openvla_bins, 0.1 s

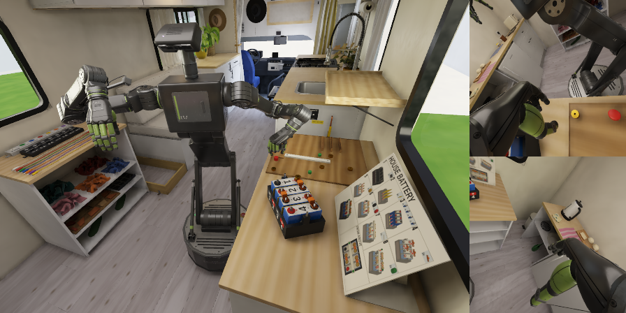R -423 -62 754, 6 83 56, 32 51 -79, 96, tips 15 -12 123, 21 106 124, 4 106 125, -13 107 122, -28 104 102. L 209 -20 1054, 7 83 55, 98 -17 14, 24, tips 15 -20 124, 15 -74 125, 6 -43 75, -10 -41 66, -21 -39 59. Base. Camera 726, -7 -83 -56

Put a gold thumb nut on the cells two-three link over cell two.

128 128 128 128 128 128 255 128 128 128 128 128 128 128 128 128 128 128 128 128 128 128 127 136 141 128 128 128 65 128 128 128 128 128 128 128 128 128 128 128 128 128 128 128 128 128 128
